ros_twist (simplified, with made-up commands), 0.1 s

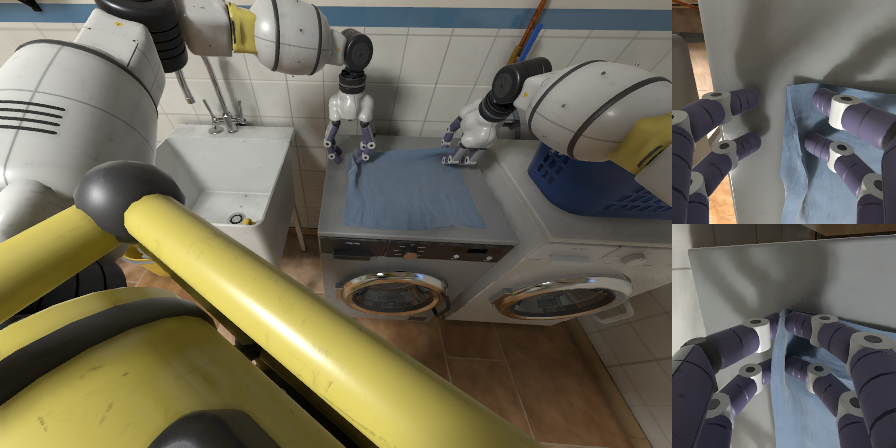R 1014 81 890, 39 22 -89, -77 -45 -45, 0, tips 29 -8 235, 29 13 235, -29 12 235, -29 -11 235. L 808 424 874, 0 0 -100, 50 -87 1, 59, tips 30 44 235, 29 -41 235, -29 -41 235, -29 39 234. Camera 134 42 1395, 52 34 -78, 55 -84 0

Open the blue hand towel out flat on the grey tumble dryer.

right_twist: {linear: {x: 0.000, y: 0.000, z: 0.000}, angular: {x: 0.00, y: 0.00, z: 0.00}}
right_gripper: {position: 0.000}
right_thumb: {thumb_x: 0.000, thumb_y: 0.000, thumb_z: 0.000}
right_index: {index_x: 0.000, index_y: 0.000, index_z: 0.000}
right_middle: {middle_x: 0.000, middle_y: 0.000, middle_z: 0.000}
right_ring: {ring_x: 0.000, ring_y: 0.000, ring_z: 0.000}
left_twist: {linear: {x: 0.000, y: 0.000, z: 0.000}, angular: {x: 0.00, y: 0.00, z: 0.00}}
left_gripper: {position: 0.043}
left_thumb: {thumb_x: 0.002, thumb_y: -0.007, thumb_z: -0.010}
left_index: {index_x: 0.000, index_y: 0.000, index_z: 0.000}
left_middle: {middle_x: 0.000, middle_y: 0.000, middle_z: 0.000}
left_ring: {ring_x: 0.000, ring_y: 0.000, ring_z: 0.000}
